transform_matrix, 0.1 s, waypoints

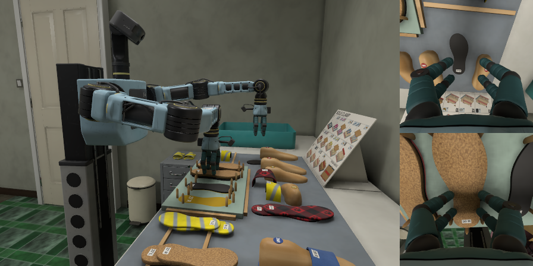R 396 -2 60, 0 0 -100, -18 -98 0, 40, tips 18 -29 130, 19 28 130, -19 27 130, -19 -27 130. L 618 283 162, -1 0 -100, 7 100 0, 45, tips 18 31 131, 19 -30 131, -19 -31 131, -19 31 131. Base. Camera 439 -933 366, -9 98 -17, 100 9 0
right matrix: 0.984 -0.180 -0.004 0.396 -0.180 -0.984 0.004 -0.002 -0.005 -0.003 -1.000 0.060; gripper: 0.040; thumb: 0.018 -0.029 0.130; index: 0.019 0.028 0.130; middle: -0.019 0.027 0.130; ring: -0.019 -0.027 0.130
left matrix: -0.998 0.065 -0.007 0.618 0.065 0.998 0.003 0.283 0.008 0.003 -1.000 0.162; gripper: 0.045; thumb: 0.018 0.031 0.131; index: 0.019 -0.030 0.131; middle: -0.019 -0.031 0.131; ring: -0.019 0.031 0.131
base: 0.000 0.000 0.000

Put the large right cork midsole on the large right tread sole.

right matrix: 0.984 -0.180 -0.003 0.397 -0.180 -0.984 0.004 -0.003 -0.003 -0.003 -1.000 0.060; gripper: 0.025; thumb: 0.018 -0.025 0.130; index: 0.019 0.020 0.130; middle: -0.019 0.020 0.129; ring: -0.019 -0.021 0.129
left matrix: -0.998 0.070 -0.007 0.618 0.070 0.998 0.003 0.283 0.007 0.002 -1.000 0.162; index: 0.019 -0.031 0.131; ring: -0.019 0.032 0.131
